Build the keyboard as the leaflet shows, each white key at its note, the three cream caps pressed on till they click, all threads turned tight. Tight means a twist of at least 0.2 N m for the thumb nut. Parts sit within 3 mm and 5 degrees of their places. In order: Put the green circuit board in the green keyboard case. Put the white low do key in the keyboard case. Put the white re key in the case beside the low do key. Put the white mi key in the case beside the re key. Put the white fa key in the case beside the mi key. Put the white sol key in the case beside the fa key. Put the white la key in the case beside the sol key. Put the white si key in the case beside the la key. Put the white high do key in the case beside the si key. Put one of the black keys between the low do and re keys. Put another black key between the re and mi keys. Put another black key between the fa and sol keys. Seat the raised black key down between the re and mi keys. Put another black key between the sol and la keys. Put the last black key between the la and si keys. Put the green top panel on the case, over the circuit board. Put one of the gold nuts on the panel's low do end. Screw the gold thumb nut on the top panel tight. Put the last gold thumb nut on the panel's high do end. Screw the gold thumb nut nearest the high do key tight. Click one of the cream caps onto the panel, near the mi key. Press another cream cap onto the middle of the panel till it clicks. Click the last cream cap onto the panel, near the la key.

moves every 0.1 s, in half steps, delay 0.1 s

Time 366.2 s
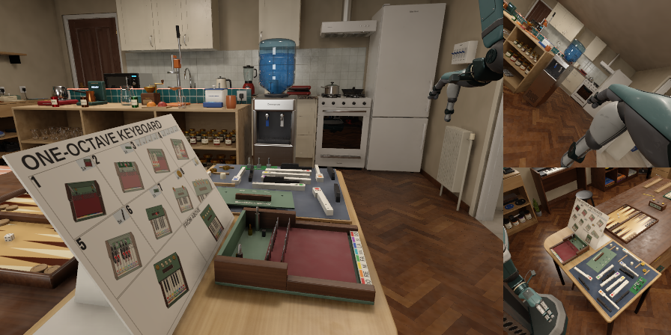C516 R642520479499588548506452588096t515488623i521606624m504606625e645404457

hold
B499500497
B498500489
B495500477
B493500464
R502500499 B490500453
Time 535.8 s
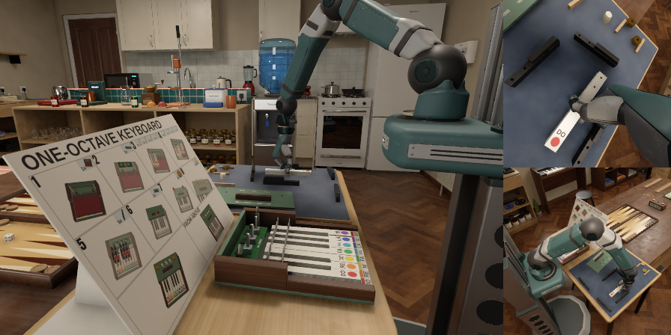C516 R539580518559580486423560518000t558561606i521549623m506540564e563448485

Rt496501501
Rt496500501
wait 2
R500498500
R500494500
R500482500
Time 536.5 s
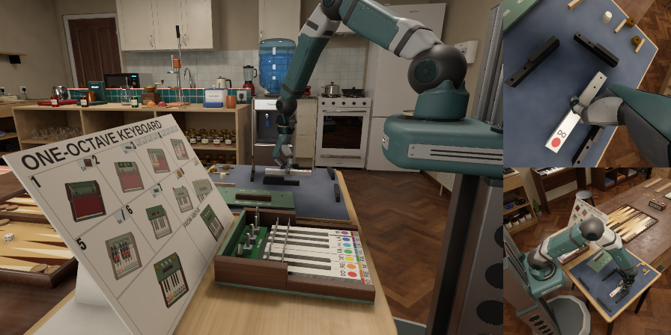C516 R539580518559580486423560518000t557560607i521550622m506540564e563448485

R499468498
R500456494
R500452485
R500460463500502500500
R500472435
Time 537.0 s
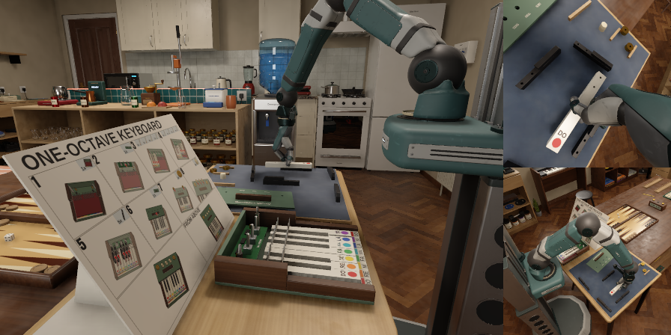C516 R539572516559580486422560519000t557560607i521550622m506540564e566442481

R501484410500502500500
R501490396
R499492390500502500500
R499494390
R501494387
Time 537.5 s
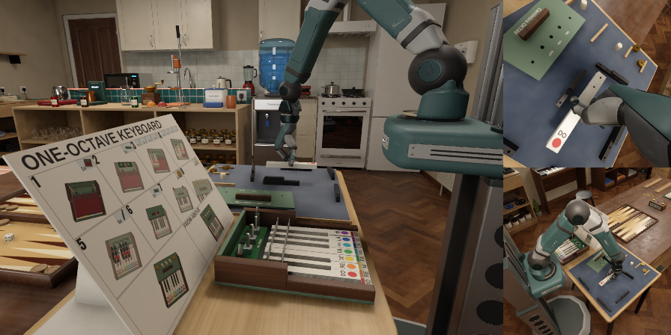C516 R539567494558580486422560520000t557560607i521550622m506540564e566432468

R501494387499502498500
R501494387
R501496389500504500500
R501496389
R499494388
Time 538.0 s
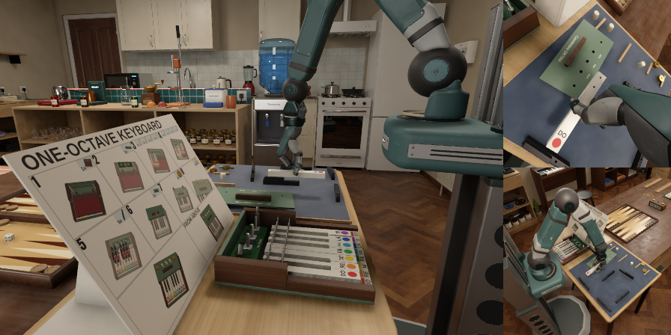C516 R540566464558580484423560521000t557560607i521550622m506540564e565426453

R499494388
R501494387499502498500
R499494388500504500500
R499494388
R499494390500502500500
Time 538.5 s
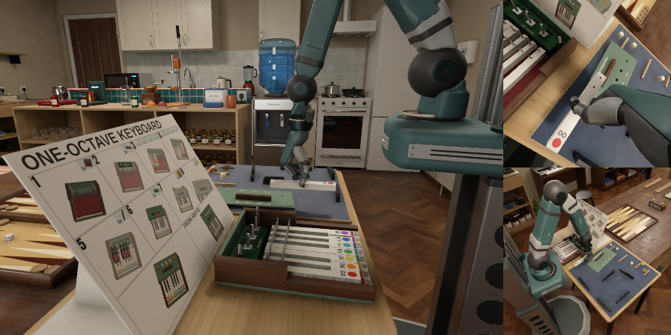C516 R540564435558580484423560522000t557560607i521550622m506540564e564423436

R499494390500502500500
R498500399
R498506415500502500500
R498516442
R497522470500502500500
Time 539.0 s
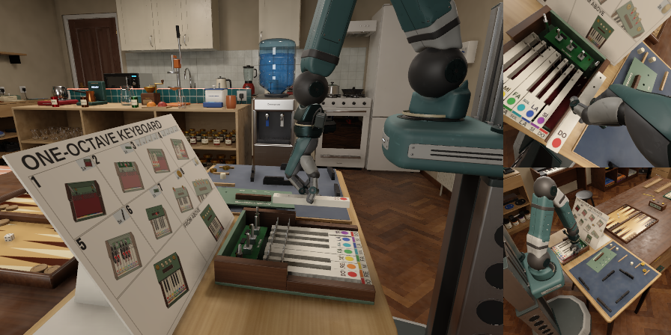C516 R540564408558580483423560523000t557560607i521550622m506540564e565423421

R499522488
R499514496
hold
R498502501
hold
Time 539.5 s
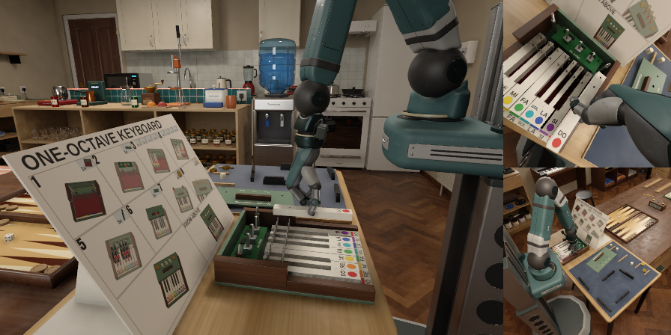C516 R540568404558580482424560523000t557560607i521550622m506540564e561425418

hold
hold
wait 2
R501504502
R501510504
R501516504500498500500
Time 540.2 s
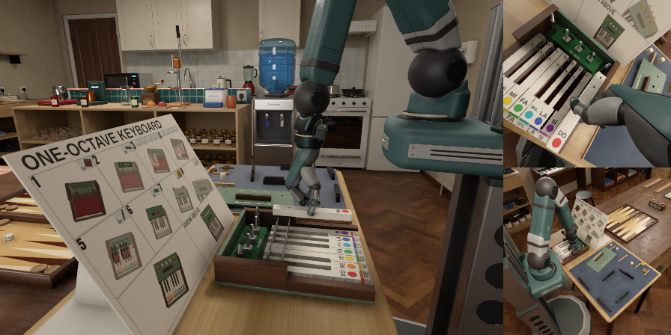C516 R540568404557580482424560523000t557560607i521550622m506540564e560426418

R501516502
R500516500
R500516500
R500516500
R500516500
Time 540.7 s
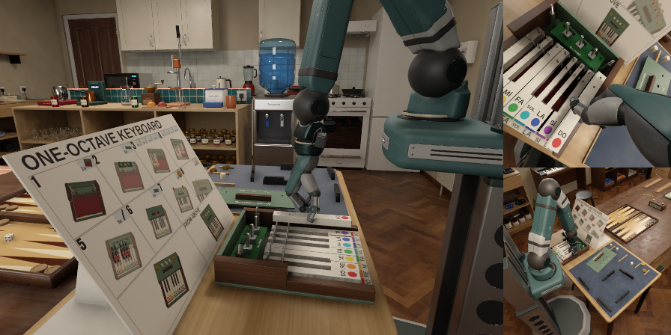C516 R540573405558580483423560523000t557560607i521550622m506540564e556429417

R500514500
R500510500
hold
hold
hold
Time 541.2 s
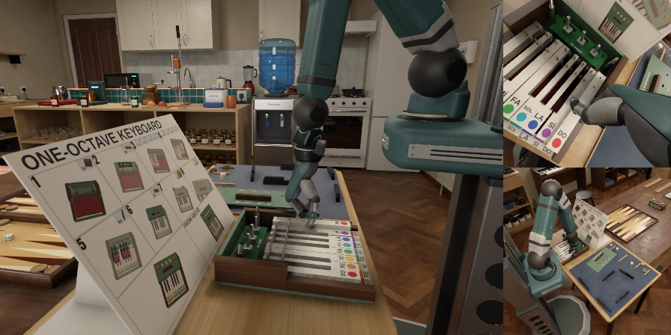C516 R540576405558580483423560523000t557560607i521550622m506540564e554431416

Rt504493502
Rt503493503
Rt503493503
Rt503493503
Rt502493503
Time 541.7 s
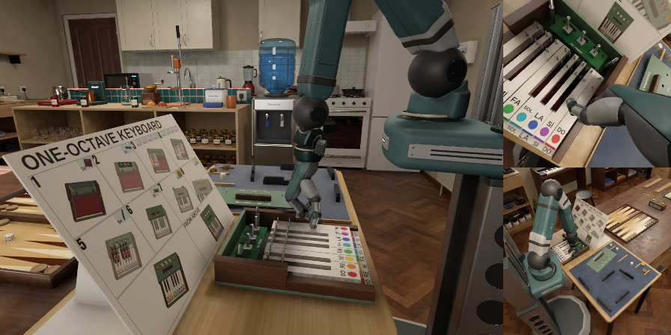C516 R540576405558580483423560523000t560553610i521550623m506540564e554431416

hold
Rt501497501
Rt501497501
hold
Rt501497501
hold
Rt501497500
Rt502496501
R500494500
R500484500t502498500
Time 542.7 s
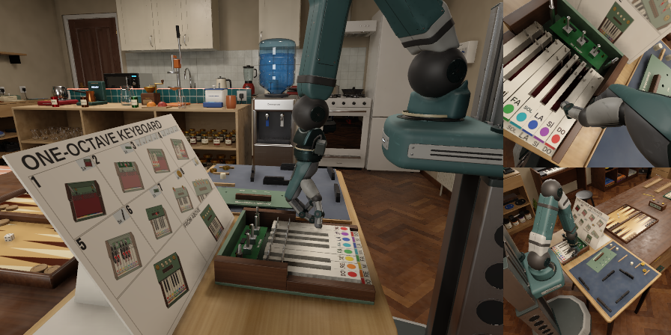C516 R540576405558580483423560523000t564542613i521550623m506540564e554431416

R501466502t502499500
R502452501t502499499
R502444499t502500499
R500446500t502500499
R498460501
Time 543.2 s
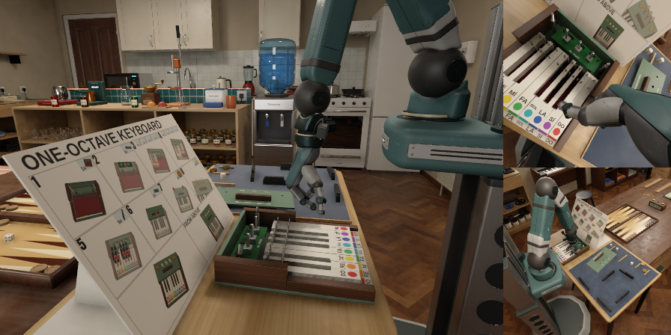C516 R540566405557580483423560523000t567540613i521550623m506540564e562424418

R500476500t502500499
R500488500t502500499
R500496500
Rt502500499
hold
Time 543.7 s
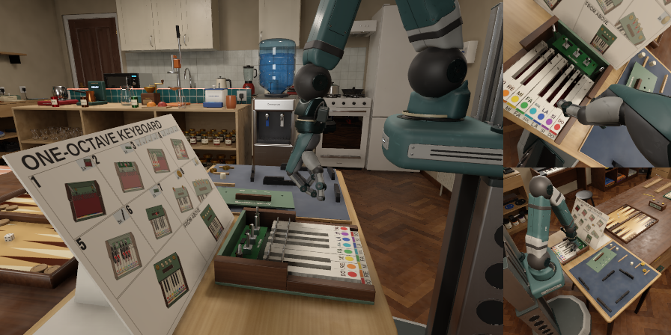C516 R540560405558580483423560523000t570540612i521550623m506540564e568421420

Rt502500499 B499500500
B491500500
Rt502501499 B476500500
B460500500
Rt502500499 B450500500
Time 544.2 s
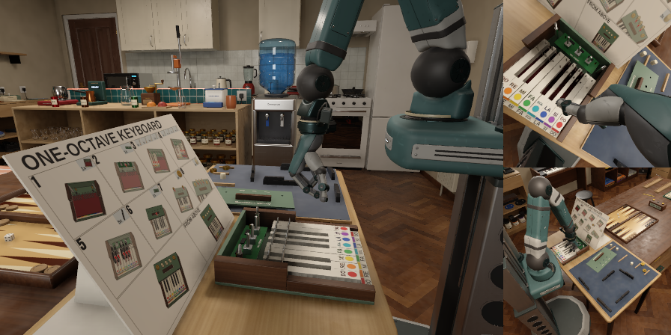C516 R543561404558580483424560523000t572540610i521550623m506540564e572421418

B448500500
B453500499
B465500499
B481500500
hold
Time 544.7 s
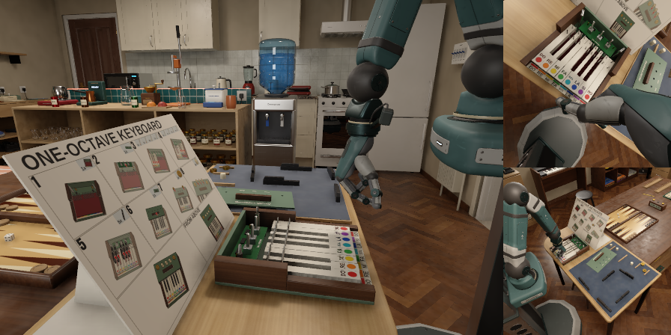C516 R566560394557580483423560523000t574541609i521550623m506540564e594421410

hold
hold
hold
hold
hold
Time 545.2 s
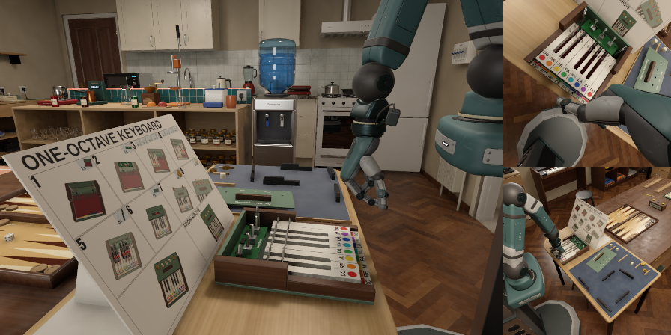C516 R567560394558580483423560523000t574540609i521550623m506540564e595421409

R498500501
R496502501
R493504504
R489506505
R487506506
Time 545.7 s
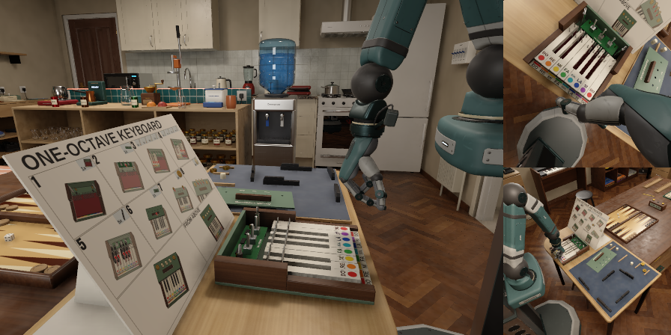C516 R566561394558580483423560523000t574540609i521550623m506540564e595421409

R487508506
R487508506
R487506506
R487506506
R487508506
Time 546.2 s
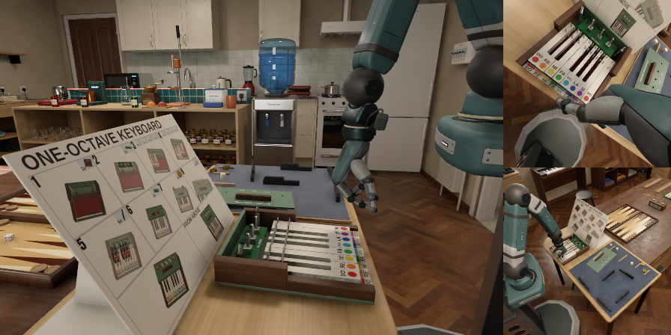C516 R563563396558580483423560523000t574540609i521550623m506540564e591423410

R487508506
R487506506
R487506506
R487508506
R485508506
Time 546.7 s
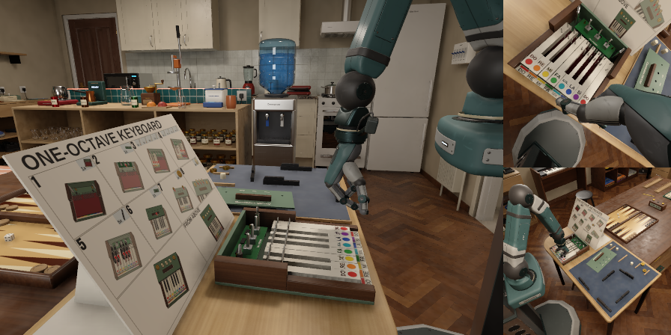C516 R559564397558580483423560523000t574540609i521550623m506540564e588425410

R485508506
R487506506
R487506506
R487506506
R487508506
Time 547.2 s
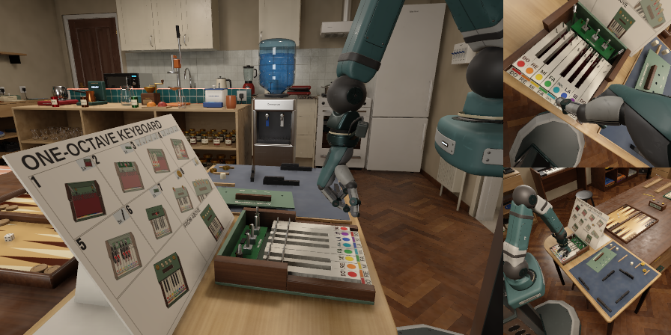C516 R556566399558580483423560523000t574540609i521550623m506540564e585427411

R487508506
R487508506
R485506506
R485506506
R487508506
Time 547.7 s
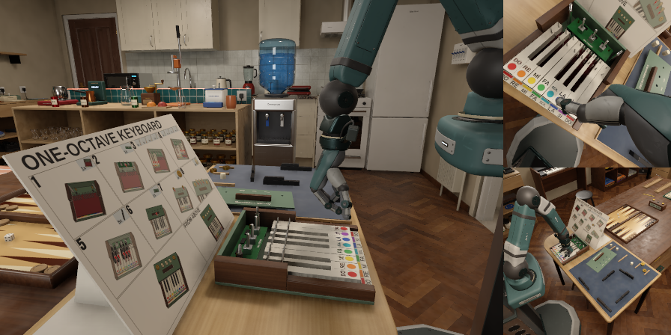C516 R552568400558580483423560523000t574540609i521550623m506540564e582429412

R487508506
R487508506
R487506506
R487506506
R487508506
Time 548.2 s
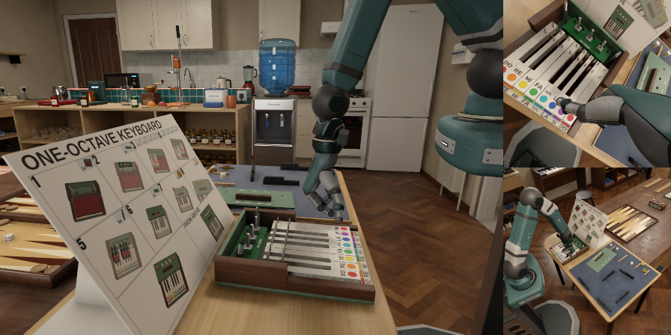C516 R549570402558580483424560523000t574540609i521550623m506540564e579431412

R487508506
R487508506
R487506506
R487506506
R487506506
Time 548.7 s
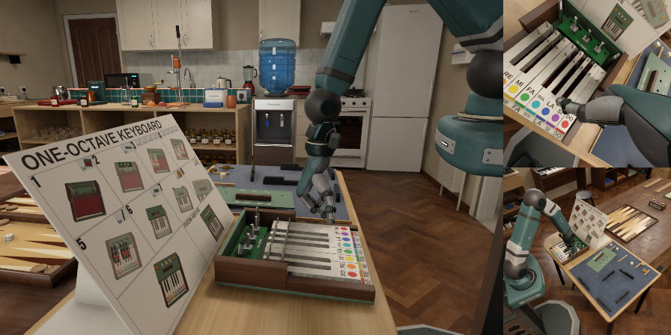C516 R545572403558580483423560523000t574540609i521550623m506540564e576433413

R485508506
R485508506
R487508506
R490506507500502500500
R495504512500508500500
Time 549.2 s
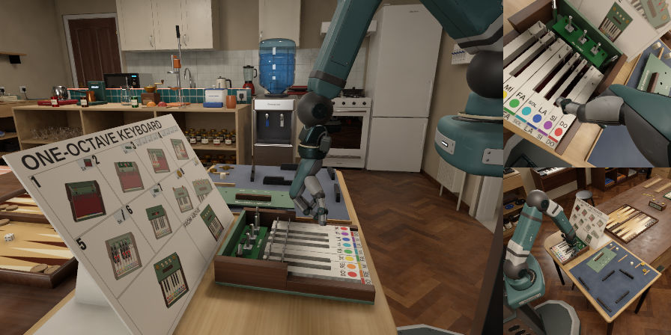C516 R542574405558580483423560523000t574540609i521550623m506540564e574436414

R510498528500526500500
R525492545500546500500
R541488561500564500500
R550484573500576500500
R554484580500582500500
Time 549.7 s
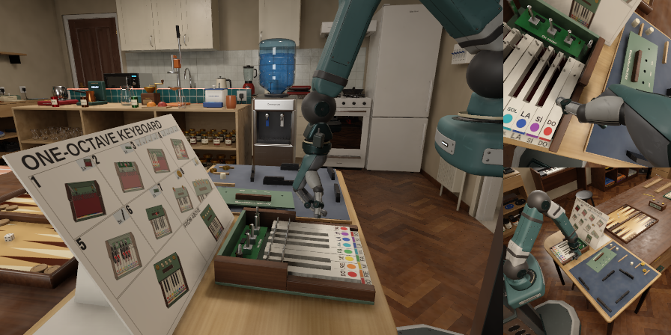C516 R545573413550580466434560545000t574540609i521550623m506540564e576433420

R555484584500582500500
R554484586500582500500
R555482588500582500500
R555482590500582500500
R553484591500580500500
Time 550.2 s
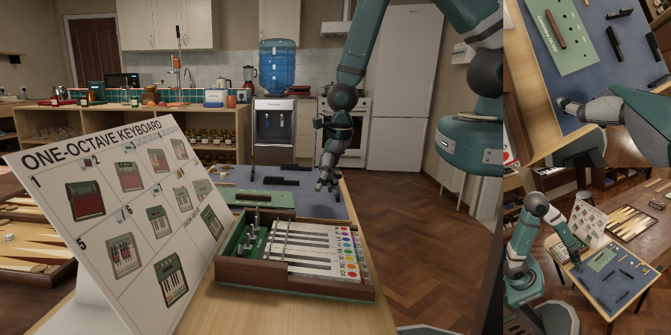C516 R558569434514580442481560578000t574540609i521550623m506540564e587426434

R546494578500566500500
R536504560499550498500
R520510534499530498500
R508510514500512500500
hold
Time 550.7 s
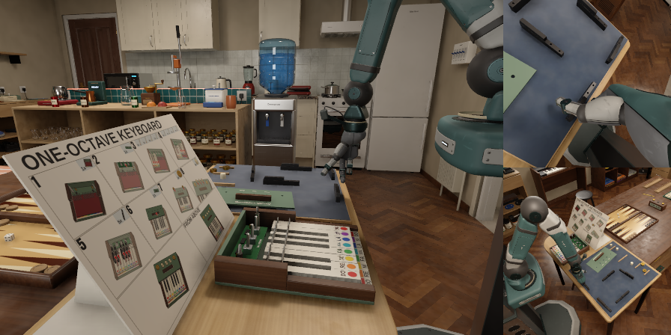C516 R567568451483580442523560576000t574540609i521550623m506540564e595425444

R500502500
hold
hold
Rt485517499i499495497
hold
Rt488515498
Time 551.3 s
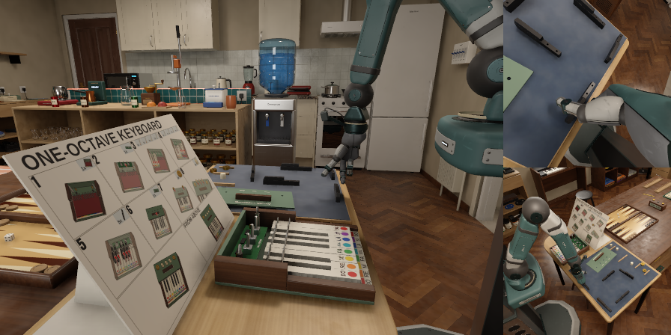C516 R567569452482580443524560576000t571544610i521549622m506540564e595425445

Rt494510496i500499499
hold
Rt497504498
hold
hold
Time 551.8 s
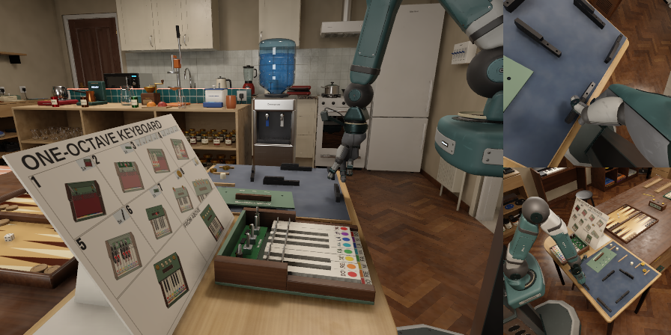C516 R567569452482580443524560576000t556562606i520545619m506540564e595425445

Rt499500500
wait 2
R500508500t500498501
R500518500
R500530500
R500538500
R500536500
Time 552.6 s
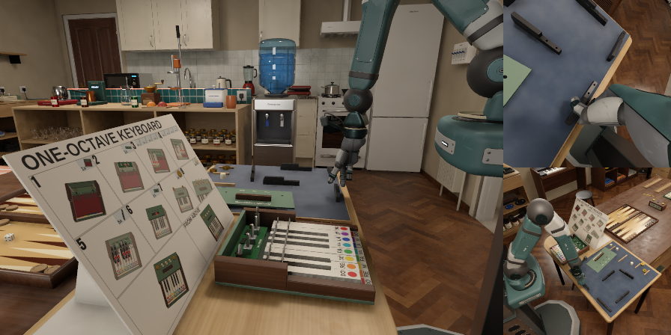C516 R567573452482580442524560576000t556561607i520545619m506540564e592428446

R498526501500502500500
R496514501
R496506501
hold
hold
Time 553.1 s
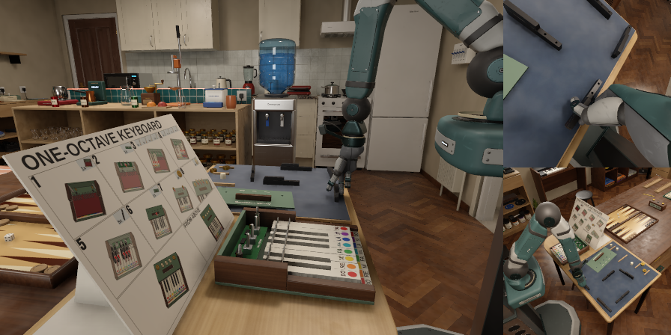C516 R566578452482580443524560576000t556560607i520545619m506540564e587432450

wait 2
Rt496502501
hold
Rt496501501
Rt496500501
Rt496499502
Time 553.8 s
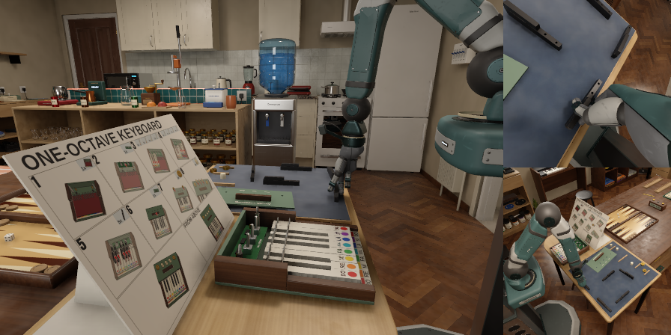C516 R566578452482580443524560576000t551562608i520545619m506540564e587432450

Rt496500501
Rt496500501
Rt496498502
Rt496497502
Rt496497502i500499500
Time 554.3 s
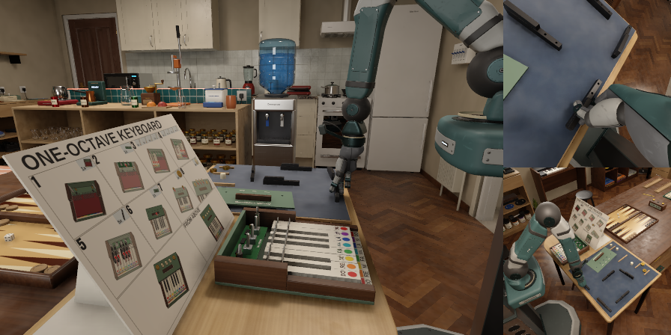C516 R566578452482580443524560576000t546561610i520545619m506540564e587432450

Rt496498502
Rt496499501
Rt496500501
R500496500
R500490500
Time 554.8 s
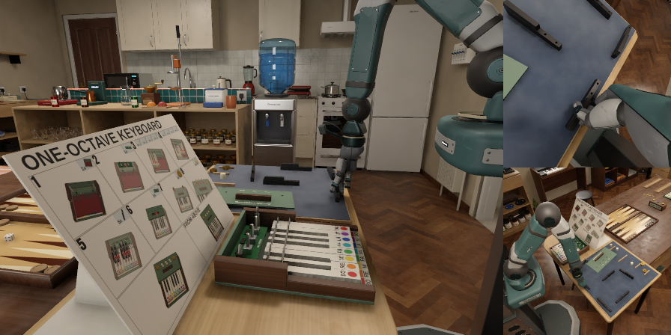C516 R566578452482580443524560576000t545559610i520545620m506540564e587432450

R500476500
R499462498500498500500
R494452487500494500500
R487452470500486500500
R472462439500470500500
